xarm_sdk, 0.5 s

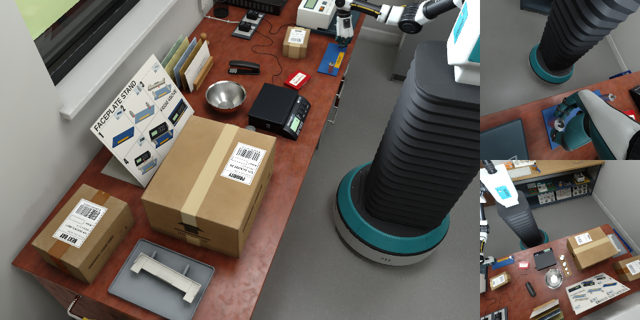R 424 -441 46, 20 -28 -94, -51 79 -35, 21, tips 15 27 124, 24 63 126, 6 63 126, -10 41 65, -21 39 58. Base. Camera 443 1312 1284, 17 -59 -79, -97 -26 -1
arm.set_servo_cartesian([424.0, -440.9, 46.0, -159.8, 0.5, -146.8])
arm.set_gripper_position(187)
arm.move_thumb(14.7, 26.9, 124.0)
arm.move_index(23.6, 63.0, 125.6)
arm.move_middle(6.1, 63.0, 125.8)
arm.move_ring(-9.9, 40.7, 64.7)
arm.move_little(-21.3, 39.4, 58.5)
base.move(0.0, 0.0, 0.0)

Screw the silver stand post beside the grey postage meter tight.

arm.set_servo_cartesian([426.1, -440.6, 45.8, -160.2, 0.3, -176.4])
arm.set_gripper_position(42)
arm.move_thumb(17.6, 54.7, 115.1)
arm.move_index(21.4, 50.5, 121.2)
arm.move_middle(5.1, 49.1, 119.4)
arm.move_ring(-9.9, 40.6, 59.0)
arm.move_little(-20.4, 40.4, 55.2)
